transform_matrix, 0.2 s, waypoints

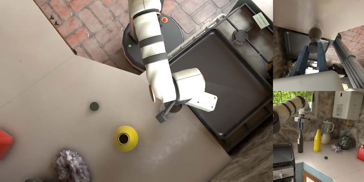R 490 -401 299, 0 0 -100, -85 -53 0, 31. Camera 510 -570 1030, -15 12 -98, 62 78 0
matrix: 0.530 -0.848 -0.005 0.490 -0.848 -0.530 0.004 -0.401 -0.006 0.002 -1.000 0.299; gripper: 0.031

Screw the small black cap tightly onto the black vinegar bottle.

matrix: 0.527 -0.850 -0.004 0.489 -0.850 -0.527 0.007 -0.401 -0.007 0.000 -1.000 0.300; gripper: 0.000
